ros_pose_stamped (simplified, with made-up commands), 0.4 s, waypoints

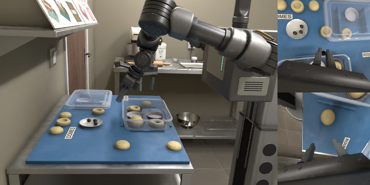R 412 -220 79, 0 0 -100, 91 41 0, 60. L 547 10 93, 47 -13 -87, -27 -96 0, 14. Base. Camera 531 1061 430, -6 -96 -28, -100 5 4
right_pose: {position: {x: 0.4118, y: -0.2202, z: 0.0791}, orientation: {x: 0.544, y: 0.839, z: -0.001, w: 0.000}}
right_gripper: {position: 0.0599}
left_pose: {position: {x: 0.5467, y: 0.0098, z: 0.0932}, orientation: {x: 0.959, y: -0.132, z: 0.248, w: 0.032}}
left_gripper: {position: 0.0141}
base: {forward: 0.0000, left: 0.0000, turn_left: 0.000}

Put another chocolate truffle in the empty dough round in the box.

right_pose: {position: {x: 0.4118, y: -0.2202, z: 0.0792}, orientation: {x: 0.544, y: 0.839, z: -0.001, w: 0.001}}
left_pose: {position: {x: 0.4852, y: -0.0391, z: 0.0891}, orientation: {x: 0.935, y: -0.251, z: 0.242, w: 0.065}}
left_gripper: {position: 0.0128}
base: {forward: -0.0001, left: 0.0000, turn_left: 0.000}
